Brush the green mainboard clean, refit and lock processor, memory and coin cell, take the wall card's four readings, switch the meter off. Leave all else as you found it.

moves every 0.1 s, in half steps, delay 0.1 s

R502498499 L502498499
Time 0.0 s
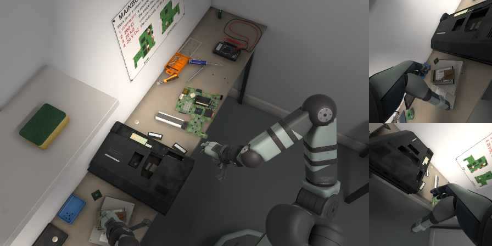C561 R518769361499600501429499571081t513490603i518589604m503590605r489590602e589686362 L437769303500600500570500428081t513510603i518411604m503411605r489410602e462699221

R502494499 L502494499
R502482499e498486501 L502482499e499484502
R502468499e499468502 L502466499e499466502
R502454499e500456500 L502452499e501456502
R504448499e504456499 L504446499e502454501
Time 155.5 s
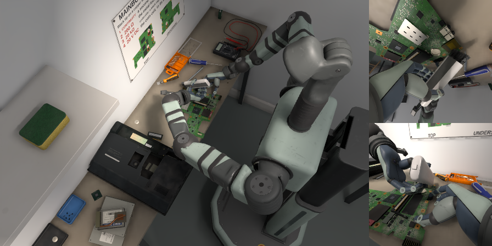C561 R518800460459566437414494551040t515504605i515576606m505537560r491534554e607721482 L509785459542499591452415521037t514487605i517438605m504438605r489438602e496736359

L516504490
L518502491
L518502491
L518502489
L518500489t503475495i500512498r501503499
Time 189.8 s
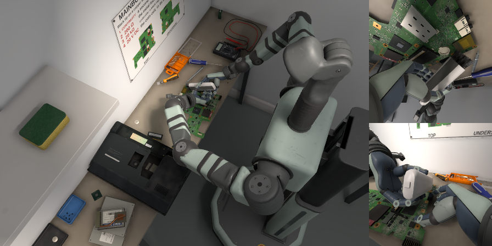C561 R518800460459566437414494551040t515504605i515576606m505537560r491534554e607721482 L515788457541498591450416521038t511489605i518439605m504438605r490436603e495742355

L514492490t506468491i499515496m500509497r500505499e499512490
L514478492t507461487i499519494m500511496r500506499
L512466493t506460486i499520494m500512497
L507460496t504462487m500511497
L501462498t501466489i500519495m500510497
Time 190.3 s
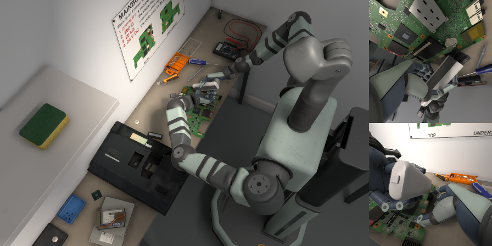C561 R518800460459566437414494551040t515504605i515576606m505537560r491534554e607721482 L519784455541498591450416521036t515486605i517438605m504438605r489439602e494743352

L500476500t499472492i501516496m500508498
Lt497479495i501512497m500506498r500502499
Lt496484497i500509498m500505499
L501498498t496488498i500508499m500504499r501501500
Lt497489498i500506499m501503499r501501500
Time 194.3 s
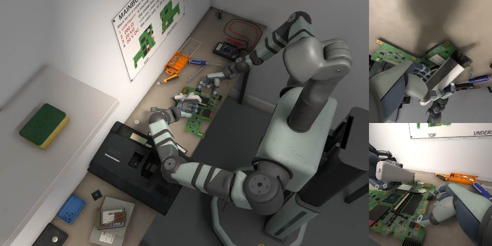C561 R518800460459566437414495550040t515504605i515576606m505537560r491534554e607721482 L499787441540498591452415520037t511487605i517439605m503438605r490437602e487741341

L516500491t503489499i500504500e504516491
L516498491e503514489
L516494491t503481497i500507499m500505499
L514478492t504472493i500512497m501507498r500504499
L511464493t504465489i499517495m501510497r500505499
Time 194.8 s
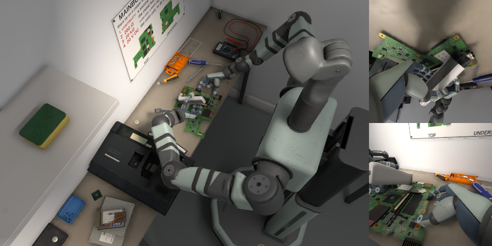C561 R518800460459566437414494550040t515504605i515576606m505537560r491534554e607721482 L503787439540499592451415520038t512488605i518438606m503438605r490437602e486744337

L505458497t503467490
L508462498t501470491m500510497
L533474491t501472492i500517495
L560488484t500475494i501515497m500508498r500503499
L577500479t499479495i501512497m500507498
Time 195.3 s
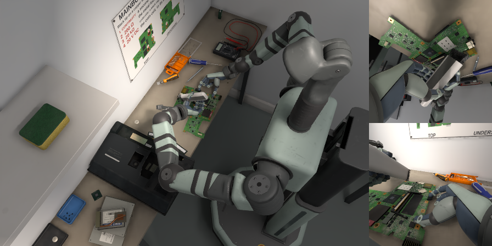C561 R518800460459566437414494551040t515504605i515576606m505537560r491534554e607721482 L507778438540499591451415520036t514486605i517438605m503438605r490438602e485743334

L578504481t498482497i500511498m500506499r500502500
L577510479t498484497i500509498m500505499r500501500e516538483
L571514481t498485498
L548524487t499483497r500502500
L517532495t500477495i500512498m500507498r500503499
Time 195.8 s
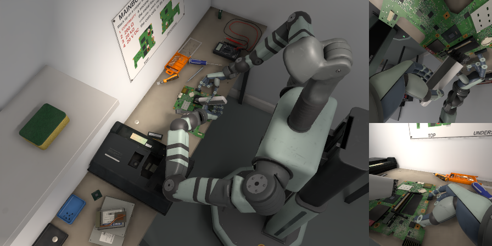C561 R518800460459566437414494551040t515504605i515576606m505537560r491534554e607721482 L527780433540498592451415520037t513487605i518438605m503438605r489438602e488752328

L501524498t501472493i499514497m501508498r501504499
Lt502470492i499516496m501509497
hold
Lt501472492
L501500498t501473493i500515497
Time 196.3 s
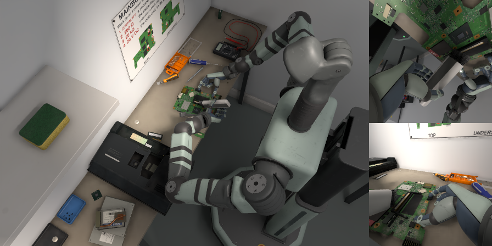C561 R518800460459566437414494551040t515504605i515576606m505537560r491534554e607721482 L529785432540498592451415520037t513487605i517438605m504438605r490438602e489754327

L505506497
L509512495t500475494i500514497m500508498r500503500
L514510492t500477495i500512497m500507498
L518506491t502480496i500510498m500506499r500503500
L520504490t503483497i499507498m500505498r500503499
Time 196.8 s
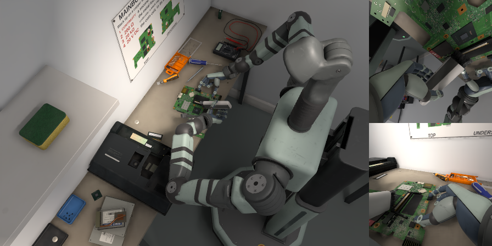C561 R518800460459566437414494551040t515504605i515576606m505537560r491534554e607721482 L531786431540498592451415520037t511487605i518439605m504438605r490437603e489755327

L518504491t504484498m500505499
L518502491
L518502491t505476495i500510498m500506499
L518502491t506468492i500513497m500508498
L518502489t507464489i500515496m500509497r500504499
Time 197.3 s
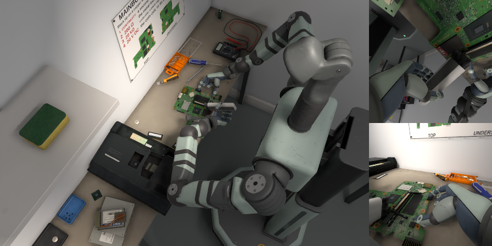C561 R518800460459566437414494551040t515504605i515576606m505537560r491534554e607721482 L536787429540498592451415520038t510489605i518440605m504438605r490437602e490757325

L518500489t507465489i499515496
L518496491t508468491i499514496
L517480493t508471492i499513497m499508498r500504500
L511466495t507474494i499511498m499507498r500503500
L505458497t504479496i499509498m499506499e493490504
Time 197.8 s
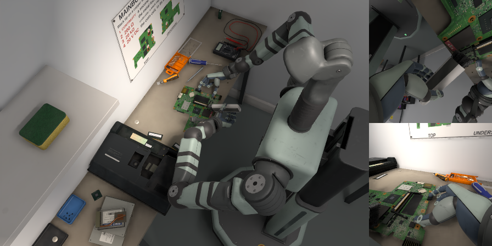C561 R518800460459566437414494550040t515504605i515576606m505537560r491534554e607721482 L540786427540498592451415520037t513487605i518439605m504438605r490437602e491758324

L499462502t499484497i500509498m500505499e494490510
L481482530t498487498i500508498m501504499e497488528
L466506552t497488498i500508499e502486545
L474528542t498482496i500511498m500506498e507498533
L492540515t499473493i500515497m500508498r500503500e511510511
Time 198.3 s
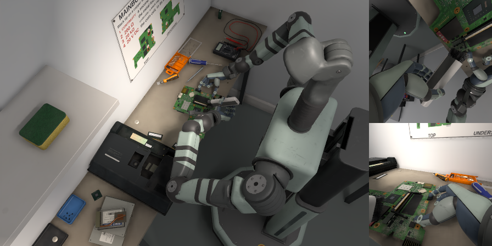C561 R518800460459566437414494551040t515504605i515576606m505537560r491534554e607721482 L537780433540499591451415520037t516487605i517437605m504438605r490438602e490755330

L505536495t500466489i500519495m500510497r500504499e510516497
L508522492t501464488i500520494m501511496e507512496
L511514493t504466489i499518495m500511497e505510497
L512506493t506469491i499515496m500510497r500505499e505508497
L516502491t507474494i499511498m500507498r500503499
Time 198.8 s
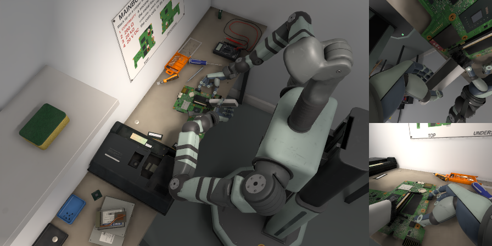C561 R518800460459566437414494551040t515504605i515576606m505537560r491534554e607721482 L538787434540498592451415520036t510487605i518439605m504438605r490437602e492757330

L516500491t507480496i500507498m500506498
L518500491t507484498i500505499m500504499r500502500
L516500491t507487498i500504499r500501500
L516500491i499503500
L514498492t507481497i499506499r500502500
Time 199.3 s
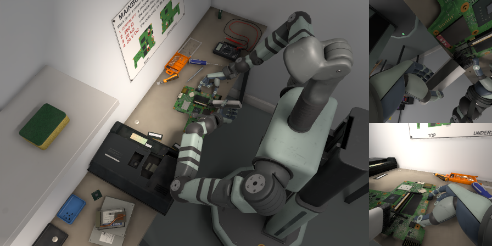C561 R518800460459566437414494551040t515504605i515576606m505537560r491534554e607721482 L542787433540498592452415520038t511489605i518439605m504438605r490436602e493759329

L512480493t505472493i499512497m500507498r500503499
L511462495t506461487i499519495m500511497r500505499
L506456498t504460485i500522493m500512496r500505499
L496462501t501463486
L467482517500500500500t500466489i500521494
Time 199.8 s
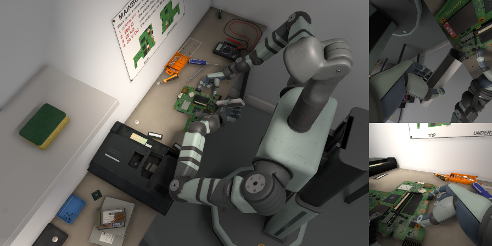C561 R518800460459566437414494551040t515504605i515576606m505537560r491534554e607721482 L545782431540499592451415520036t517485605i517437605m503438605r490438602e492757329

L446506529t498472491i499518495m500510497r500503500
L456528522t497478495i499514497m500508498r500502500
L485540506t496483497i500511498m501506499r500501500e511516503
L503534497t496487498i501509499m501505499
L511522495t496490498i501507499m501504499r500501500
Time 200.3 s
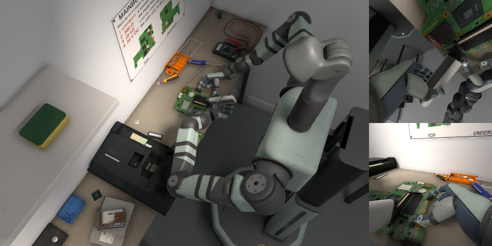C561 R518800460459566437414494551040t515504605i515576606m505537560r491534554e607721482 L537784436540499591451415521037t515487605i517437605m503438605r489438602e491755332

L512512493t499490498i501505499m500503499r500501500
L514504492t501487498i500505499m500504499
L514500492t503478496i500508498m500506498r500503499
L514500492t504467491i499515496m500509497r500504499
L516500491t506456483i499522493m500513496r500506499
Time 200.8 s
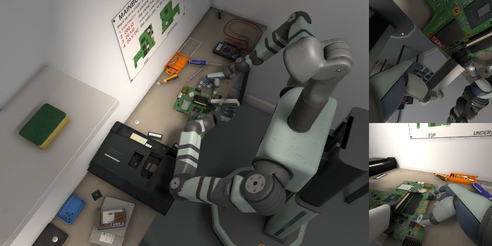C561 R518800460459566437414494551040t515504605i515576606m505537560r491534554e607721482 L540787435540499592451415520038t511488605i518439605m504438605r489437602e492758331

L516500491
L516500491t507459484i500521493
L514500492t506463488i500518495m500511497
L509500495t505470492i499514497m500509498r501504499
Lt504478495i499510498m500507498r500503499
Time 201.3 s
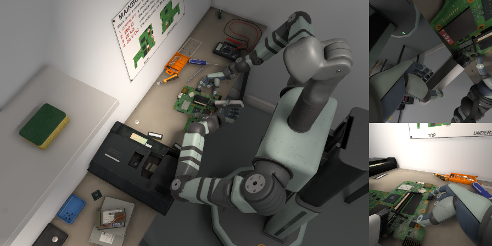C561 R518800460459566437414494551040t515504605i515576606m505537560r491534554e607721482 L544787433540499592451415520036t511487605i518439605m503438605r489437602e493759330

Lt504483497i499507499m500505499r500502500
Lt504486498i500505499m500504499r500502500
L501496498t504490499i500503499m500503499r500501500
L503480497t504489499i500504499r500502500
L505462497t504482498i500507499m500505499
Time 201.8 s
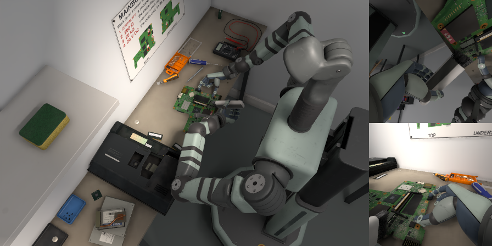C561 R518800460459566437414494551040t515504605i515576606m505537560r491534554e607721482 L544787433540499592451415520038t512488605i518438605m503438605r489437602e493759330

L505456497t502472493i499515497m500508498r500504499
L498462501t502460485i499523493m500513496r500506499
L470484518t502460484i500525492m501514495
L447506535t501463486i500523493m501513496e497488521
L459528525t499467489i500521494m501511496
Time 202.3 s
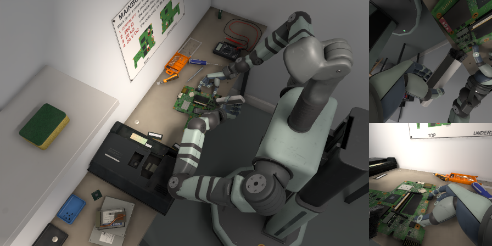C561 R518800460459566437414494551040t515504605i515576606m505537560r491534554e607721482 L543779434540499592451415520036t516485605i517437605m503438605r489439602e491755332

L486538508t497473492i500517496m500509497r501504499
L503534497t496480495i501513497m500507498r501503499
L511522493t495485497i501510498m500506499r501502500
L512512493t498488498i500507499m501504499r500502500
L514506492t500489498i500505499r500501500
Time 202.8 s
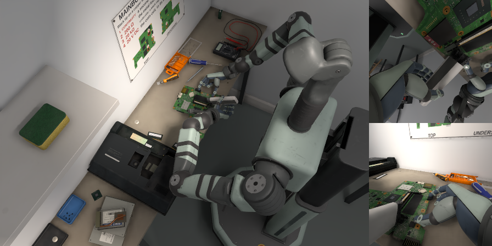C561 R518800460459566437414494551040t515504605i515576606m505537560r491534554e607721482 L538787437540499591451415520037t512488605i518438605m503438605r490438602e492757333

L514502492t501487498r500502499
L516500491t502479496i499508498m500506498r500503499
L516498491t504468492i499514497m500509498r500504499
L514498492t506457484i499521494m500513496r500506499
L514500492t507456483i500522493
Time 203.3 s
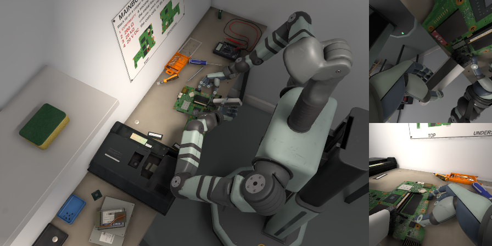C561 R518800460459566437414494551040t515504605i515576606m505537560r491534554e607721482 L542787435540499592451415520037t511488604i517439605m504438605r490437602e493758332

L514496492t506459485i500521494
L513480494t506464488i499518495m500511497r500505499
L511464495t504471492i499514496m500509497r500504499
L505456497t502478495i499511497m500507498r500503499
L496462501t500484497i500509498m500505498r500502500e495488505
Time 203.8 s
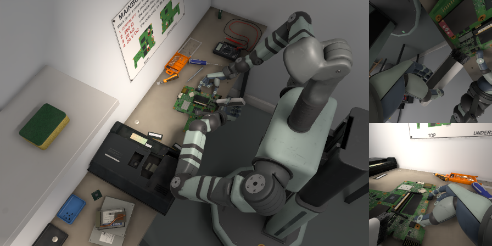C561 R518800460459566437414494551040t515504605i515576606m505537560r491534554e607721482 L546784434540499592451415520036t514487605i517438605m504438605r489438602e492758332

L469484517t499487498i500507499m500504499r500501500
L448506529t498490498i500506499
L458528522t498485498i500508499
L484540509t499477495i500512498m500507498r500502500
L503534497t501466490i500518495m500510497r500504499
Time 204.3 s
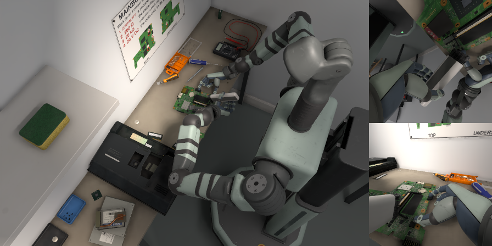C561 R518800460459566437414494551040t515504605i515576606m505537560r491534554e607721482 L538782438540499592451415520038t514488605i518438605m504438605r489438602e491754335

L511522493t503460485i499522493m500513496r501505499
L514510492t503462486m500512496
L514504492t504464488i499519495
L514502492t504467490i500517496m500510497r500504499
L514502492t504474493i500513497m500508497r500503499
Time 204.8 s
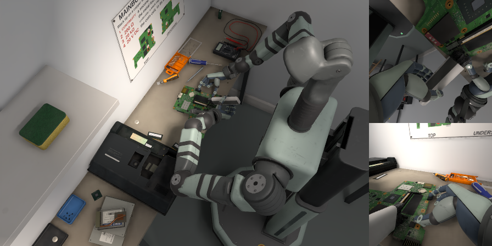C561 R518800460459566437414494551040t515504605i515576606m505537560r491534554e607721482 L540787437540499592451415520036t511487605i517439605m503438605r490437602e493757334

L516500491t504480496i500509498m500506498r500502500
L516500491t504484498i500507499m500505499r500502500
L514500492t504487498i500505499m500504499r500501500
L514496492t503489499i500504500
L513480494t503486498i500505499
